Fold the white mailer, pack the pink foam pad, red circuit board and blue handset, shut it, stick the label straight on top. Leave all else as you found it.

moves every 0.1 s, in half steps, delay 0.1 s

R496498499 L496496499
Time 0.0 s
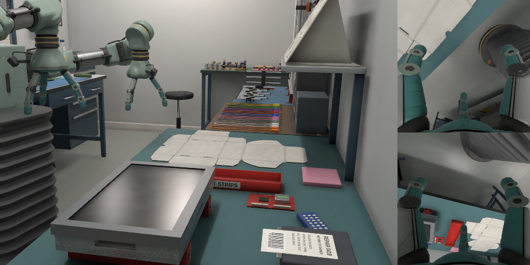C514 R403548524500600500541500591142t500418647i571541647m429541647e373503462 L451561608500600500459500409142t500582647i571459647m429459647e428520671

B502503501
B507510505
B513520511
B519530516
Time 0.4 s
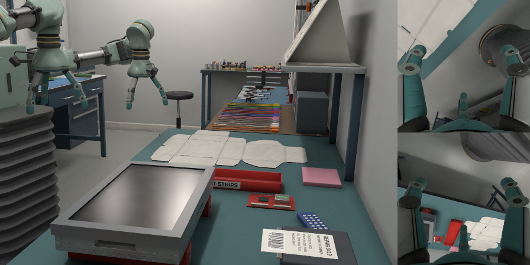C514 R405548526500600500540499592142t500418647i571541647m429541647e375503464 L453560610500600500460501408142t500582647i571459647m429459647e429520673

L508504508 B525538520
B529545523
B532550526
B534554528
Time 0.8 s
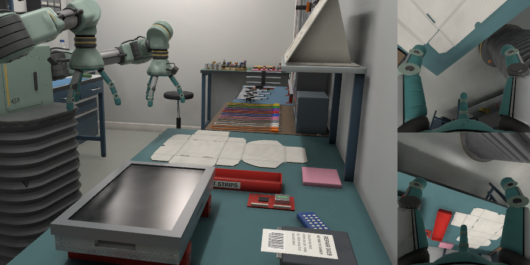C514 R426548543500600500534500594142t500418647i571541647m429541647e397503477 L469561630500600500466500406142t500582647i571459647m429459647e439520689

B535555529
B534554529
B533552528
B530548525
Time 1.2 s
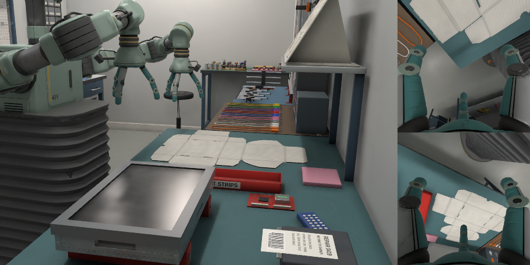C514 R452548569500600500526500597142t500418647i571541647m429541647e428503500 L487561659500600500474500403142t500582647i571459647m429459647e451520715

B527542521
B522534518
B516525514
B510515508
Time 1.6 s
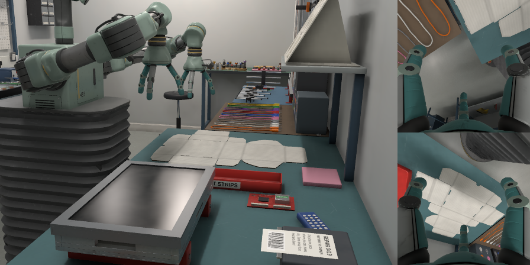C514 R469548589500600500520500598142t500418647i571541647m429541647e451503519 L498561681500600500480500402142t500582647i571459647m429459647e460520736

hold
hold
L495496495
hold
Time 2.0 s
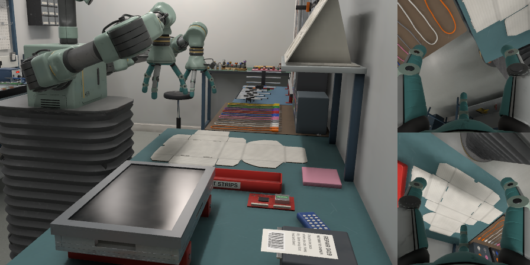C514 R470548590500600500519500598142t500418647i571541647m429541647e456503523 L499560683500600500481500402142t500582647i571459647m429459647e462520740

hold
hold
hold
hold
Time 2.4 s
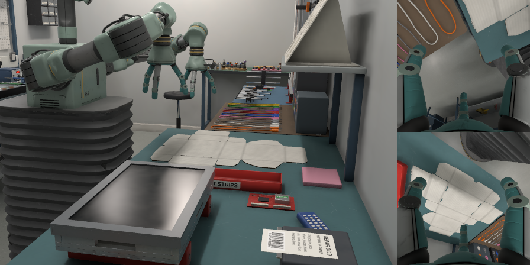C514 R471548591500600500519500598142t500418647i571541647m429541647e456503524 L499561684500600500481500402142t500582647i571459647m429459647e461520740

hold
hold
hold
hold
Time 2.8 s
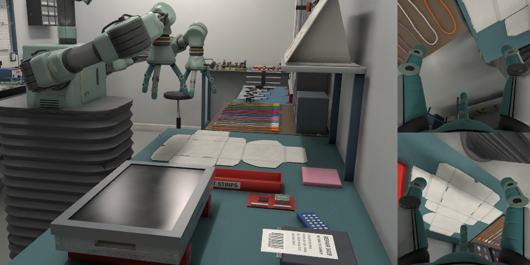C514 R471548591500600500519500598142t500418647i571541647m429541647e456503524 L499560683500600500481500402142t500582647i571459647m429459647e461520740

hold
hold
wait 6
R499500489t500501500i499500500m501500500 L497498489500496500500t500499500i499500500m501500500
R506516448507508498500t500509500i492496500m508496500 L492502446500470500500t500491500i492505500m508505500
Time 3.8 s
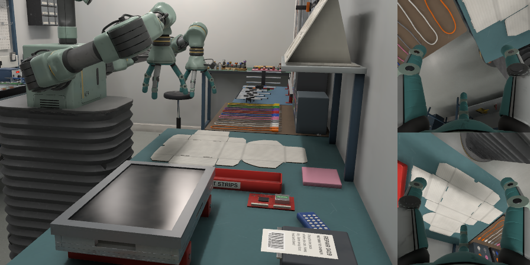C514 R471548591500600500519500598142t500418647i571541647m429541647e456503524 L499561683500600500481500402142t500582647i571459647m429459647e461520740

R515536402514514496500t500512500i490494500m510494500 L490506395502444501500t500488500i490506500m510506500
R520548369518518495500t500511500i491494500m509494500 L487508359502426501500t500489500i490506500m510506500
R521550358519520493500t500508499i491495499m509495499 L488508349502422501500t500492500i491505500m509505500
R522548363517520492500t500506500i491495500m509495500 L486508355500420500500t500494500i490506500m510506500
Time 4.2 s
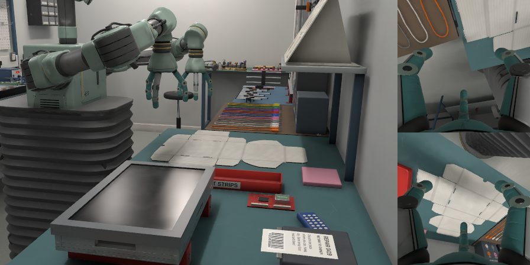C514 R474553576502600507526493596124t500430647i561535647m439535647e447511508 L498562668500600501510501401125t500570647i561465647m439465647e472522729

R520548369517520492500t500505500i491495500m509495500 L485510359500420500500t500495500i490506500m510506500
R521550367518520495500t500506500i490494500m510494500 L485510361500420500500t500495500i492505500m508505500
R519548370518522495500t500507500i490494500m510494500 L485510359500420500500t500493500i496502500m504502500e549516362
R512530414t500508500i490494500m510494500 L486510357500420500500t500492500i498501500m502501500e537506361
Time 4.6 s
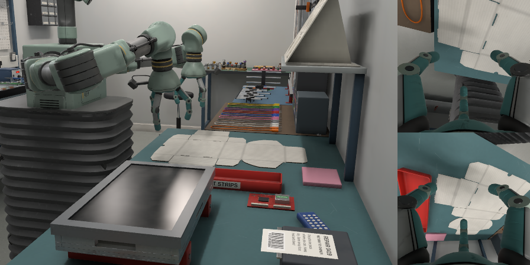C514 R479563550508598519538480590102t500438647i550529647m450529647e428523489 L496564640499600501559501419102t500563647i550472647m450472647e486526705

R503510468501504496500t500508500i490494497m510494497 L488508357500420500500t500501500i495502500m505502500e525500364
Rt500508500i490494494m510494494 L489510360500420500500t500493500i484509498m516509498e516506361
Rt500508500i490494490m510494490 L488508372500424500500t500497500i500500499m500500499e505502369
Rt500509500i489494489m511494489 L491506414500448500500i504498500m496498500e500502417
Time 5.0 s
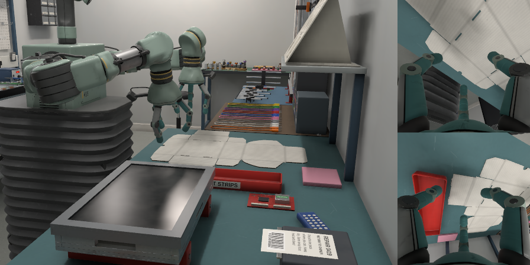C514 R481568539511597522542475587075t500448647i537521644m463521644e420527484 L494566612498600501591502459088t500558647i543475647m457475647e492527679

Rt500512493i496498494m504498494 L494500463e499498466
Rt500512490i497498496m503498496
R498498506t500512487i498499498m502499498 Li502499500
Rt500509494
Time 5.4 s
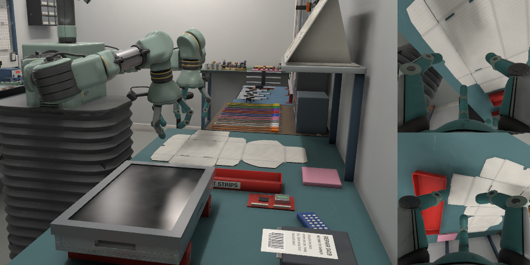C514 R481567540511597522542475587052t500462641i528516634m472516634e421526484 L493567601498600501598502481091t500554647i546473647m454473647e492526668

Rt500507501i492495495m508495495
Rt500497502i499499500m501499500
R498494501t500499497 L498494501
Rt500500496i502501502m498501502
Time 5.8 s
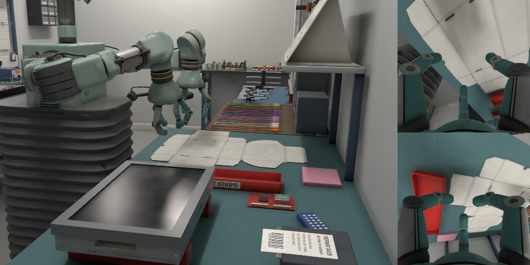C514 R481567540511597522542475587038t500470637i522513631m477513631e421526484 L493567601498600501598502481092t500554647i547473647m454473647e492527668

Rt500504497i494497497m506497497
Rt500501499i501501500m499501500 L499496504
hold
hold
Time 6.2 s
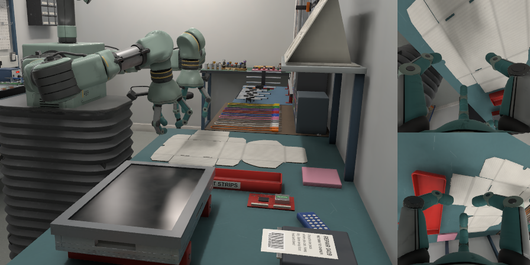C514 R481567540511597522542475587036t500471633i522513631m478513631e421526484 L493567601498600501598502481092t500554647i547473647m454473647e492526668

R497516503499500502500 L497536503
R495536503 L497572503
R495550503 L497600503498500499500
R498552501 L498598501
